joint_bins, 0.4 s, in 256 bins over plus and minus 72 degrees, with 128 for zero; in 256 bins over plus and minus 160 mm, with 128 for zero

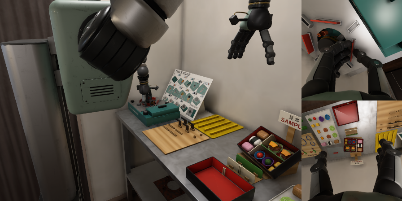R joints 140 13 -126 88 -72 49 67, 550 -102 1334, 0 0 -100, 0 100 0, 126, tips 0 -75 145, 23 74 147, 0 74 147, -23 74 147. L joints 56 88 -83 96 -58 -12 150, 397 594 947, 11 12 -99, -60 -79 -16, 5, tips 0 12 145, 23 -10 147, 0 -11 146, -23 -11 147. Torso joints 888. Base. Camera 8 -621 1432, 31 89 -34, 94 -34 -3

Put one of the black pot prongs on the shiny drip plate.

128 128 128 128 128 128 128 255 128 128 128 128 128 128 128 128 128 128 128 128 133 130 134 133 117 129 122 33 128 129 128 128 126 128 128 127 128 128 127 128 128 128 128 128
